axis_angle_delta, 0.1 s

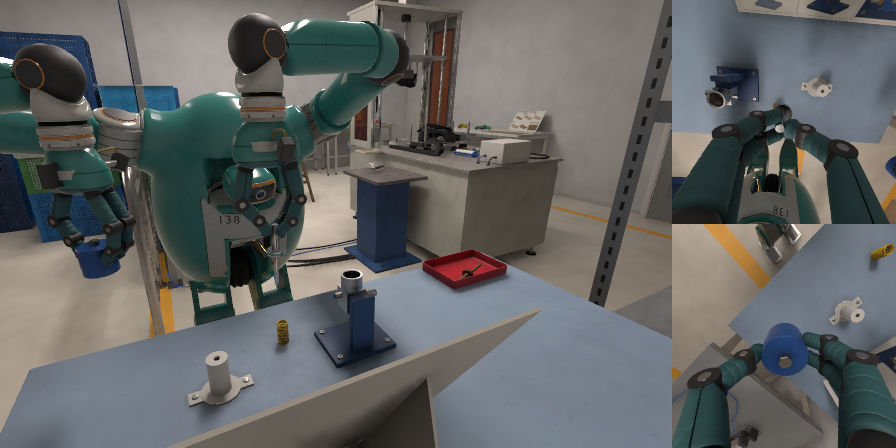R 354 -273 222, 0 0 -100, 65 76 0, 39, tips 0 -29 145, 12 27 146, -12 28 147. L 464 -40 253, 0 0 -100, -1 -100 0, 0, tips 0 9 145, 12 -9 147, -12 -8 146. Base. Camera 940 -181 424, -84 43 -33, 46 89 -1

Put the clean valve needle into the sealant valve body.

right position: 0.0 0.0 0.0; gripper: 2.4; thumb: 0.0 2.3 -0.8; index: 0.0 -1.7 -0.5; middle: 0.0 -1.8 -0.5
left position: -0.3 4.8 0.4; rotation: 0.49 0.87 -0.05 0.4; gripper: 0.0; thumb: 0.0 -0.4 -0.2; index: 0.0 0.4 -0.2; middle: 0.0 0.3 -0.1
